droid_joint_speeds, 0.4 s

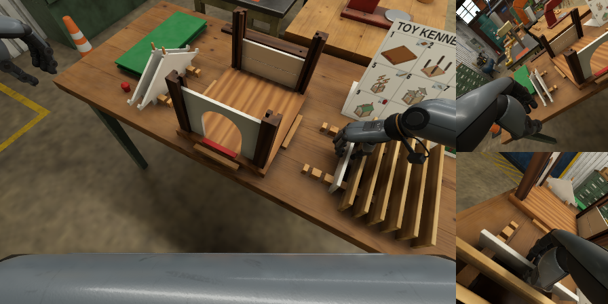R joints 7 94 -33 119 104 -40 -43, 433 -350 54, -6 -9 -99, 50 86 -11, 18, tips 16 30 124, 25 64 124, 6 64 125, -14 64 121. L joints -7 74 28 125 87 -79 3, 477 382 310, 0 0 -100, -91 42 0, 22, tips 17 -27 124, 25 -66 125, 6 -66 124, -14 -66 121. Torso joints 696. Base. Head 0 60. Camera 117 0 614, 50 0 -87, 0 -100 0

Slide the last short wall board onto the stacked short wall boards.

[0.00, 0.00, 0.00, 0.00, 0.00, 0.00, 0.00, 0.95, 0.000, 0.018, 0.000, 0.000, -0.015, 0.000, 0.000, -0.021, 0.000, 0.001, -0.021, 0.000, 0.00, 0.00, 0.00, 0.00, 0.00, 0.00, 0.00, 0.77, 0.000, 0.000, 0.000, 0.000, 0.000, 0.000, 0.000, 0.000, 0.000, 0.000, 0.000, 0.000, 0.000, 0.000, 0.000, 0.000, 0.00, 0.00]
